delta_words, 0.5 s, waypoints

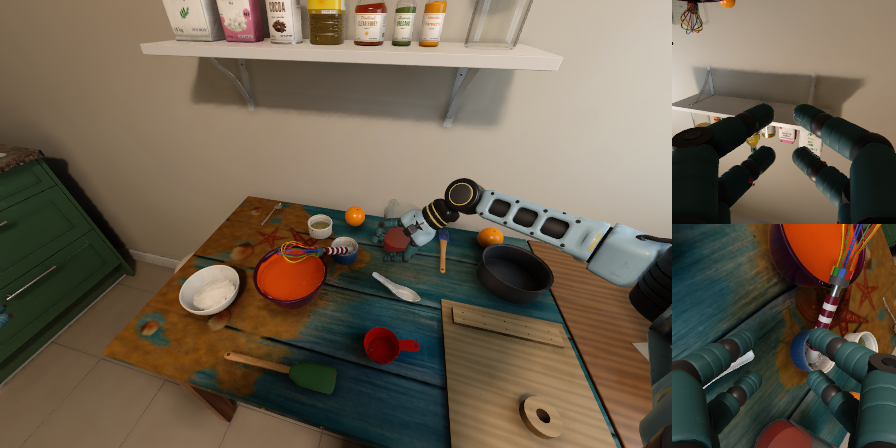R 124 455 449, -64 76 11, -50 -52 69, 36, tips 19 -26 131, 19 26 131, -19 26 131, -19 -26 131. L -560 365 218, 52 0 85, -85 0 52, 13, tips 19 14 131, 19 -15 131, -19 -14 131, -19 15 131. Base. Camera 1389, 0 65 76, 100 0 0

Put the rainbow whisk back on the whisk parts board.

R left 83 down 49 away 62 tipnear 3 cw 14 tipleft 9 open 1t500501500i500501499m500500500r500500500 L right 0 tipaway 0 close 1t500500500i500500500m500500500r500500500 B500500500
